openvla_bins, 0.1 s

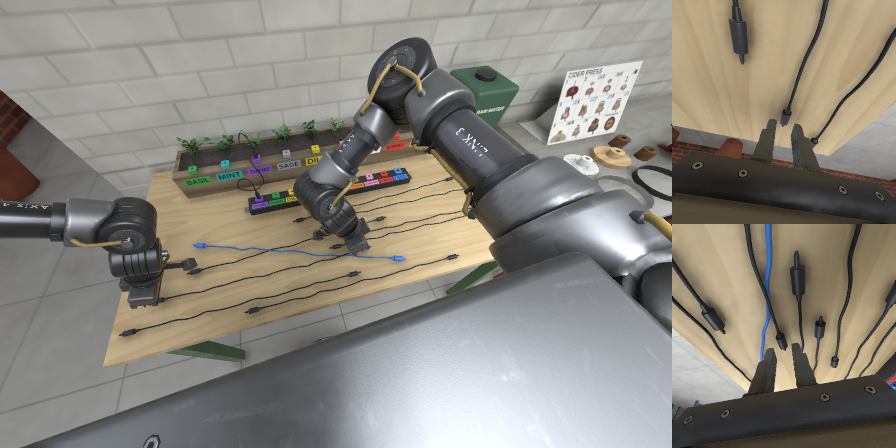R 81 59 674, 40 40 83, -32 -79 53, 22. L -477 189 587, -41 60 69, 27 80 -54, 22. Base. Camera 632, 0 -56 -83

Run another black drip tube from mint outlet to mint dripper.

128 132 132 128 128 128 52 128 131 132 127 129 128 51 128 128 128
